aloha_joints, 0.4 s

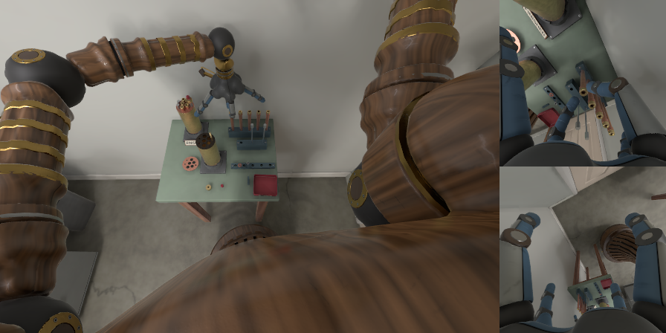R joints 30 107 84 117 72 87 -57, 108 -751 427, 0 0 -100, 0 100 0, 195, tips 0 -110 179, 109 0 179, 0 109 179, -109 0 179. L joints 4 89 -102 83 -91 78 72, 656 -161 194, 1 0 -100, 99 -11 1, 27, tips 0 23 179, 143 0 160, 0 -23 179, -146 0 157. Torso joints 466. Base. Camera 94 -27 828, 39 -16 -91, -37 -93 0
[0.070, 1.545, -1.774, 1.440, -1.580, 1.358, 1.261, 0.14, 0.000, 0.023, 0.179, 0.143, 0.000, 0.160, 0.000, -0.023, 0.179, -0.146, 0.000, 0.157, 0.526, 1.870, 1.473, 2.036, 1.262, 1.524, -0.998, 1.00, 0.000, -0.110, 0.179, 0.109, 0.000, 0.179, 0.000, 0.109, 0.179, -0.109, 0.000, 0.179, 0.466, 0.000, 0.000, 0.000]

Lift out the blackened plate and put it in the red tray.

[0.108, 1.605, -1.731, 1.506, -1.534, 1.401, 1.378, 0.14, 0.000, 0.023, 0.179, 0.146, 0.000, 0.157, 0.000, -0.024, 0.178, -0.146, 0.000, 0.157, 0.526, 1.871, 1.472, 2.036, 1.262, 1.524, -0.998, 1.00, 0.000, -0.110, 0.179, 0.109, 0.000, 0.179, 0.000, 0.109, 0.179, -0.109, 0.000, 0.179, 0.466, 0.000, 0.000, 0.000]
